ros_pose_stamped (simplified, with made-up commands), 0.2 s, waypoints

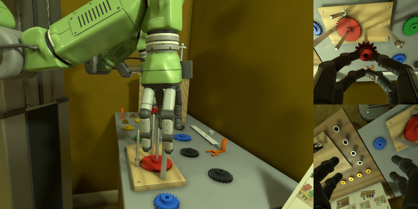R 345 -181 213, 9 -1 -100, 10 99 0, 100, tips 18 -58 146, 18 58 146, -18 58 146, -18 -58 146. L 293 106 214, 25 8 -97, -30 95 0, 20, tips 18 18 146, 18 -19 146, -18 -6 142, -18 6 142. Base. Camera 369 -517 335, -12 97 -20, 99 14 5
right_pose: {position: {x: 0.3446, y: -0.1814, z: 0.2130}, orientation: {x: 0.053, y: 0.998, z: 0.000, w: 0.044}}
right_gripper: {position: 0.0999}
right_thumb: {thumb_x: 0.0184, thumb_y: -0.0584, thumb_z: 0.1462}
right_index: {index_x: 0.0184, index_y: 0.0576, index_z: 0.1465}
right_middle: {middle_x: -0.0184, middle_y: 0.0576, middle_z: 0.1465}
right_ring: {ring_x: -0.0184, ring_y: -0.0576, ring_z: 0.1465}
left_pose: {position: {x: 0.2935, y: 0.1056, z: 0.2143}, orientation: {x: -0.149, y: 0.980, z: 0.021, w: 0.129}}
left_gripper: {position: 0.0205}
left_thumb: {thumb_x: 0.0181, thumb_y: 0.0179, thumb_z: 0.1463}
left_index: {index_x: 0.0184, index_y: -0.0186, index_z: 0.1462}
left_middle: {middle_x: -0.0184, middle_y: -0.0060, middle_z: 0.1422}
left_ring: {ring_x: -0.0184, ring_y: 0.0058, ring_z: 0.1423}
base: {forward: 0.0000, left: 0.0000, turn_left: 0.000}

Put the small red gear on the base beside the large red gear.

right_pose: {position: {x: 0.3453, y: -0.1818, z: 0.2128}, orientation: {x: 0.050, y: 0.998, z: 0.001, w: 0.042}}
right_gripper: {position: 0.0993}
right_thumb: {thumb_x: 0.0184, thumb_y: -0.0580, thumb_z: 0.1459}
right_index: {index_x: 0.0184, index_y: 0.0575, index_z: 0.1470}
right_middle: {middle_x: -0.0184, middle_y: 0.0575, middle_z: 0.1470}
right_ring: {ring_x: -0.0184, ring_y: -0.0575, ring_z: 0.1470}
left_pose: {position: {x: 0.2955, y: 0.1058, z: 0.2103}, orientation: {x: -0.152, y: 0.980, z: 0.021, w: 0.129}}
left_gripper: {position: 0.0062}
left_thumb: {thumb_x: 0.0181, thumb_y: 0.0042, thumb_z: 0.1412}
left_index: {index_x: 0.0184, index_y: 0.0012, index_z: 0.1386}
left_middle: {middle_x: -0.0184, middle_y: 0.0013, middle_z: 0.1390}
left_ring: {ring_x: -0.0184, ring_y: -0.0006, ring_z: 0.1389}
base: {forward: 0.0001, left: -0.0002, turn_left: 0.000}
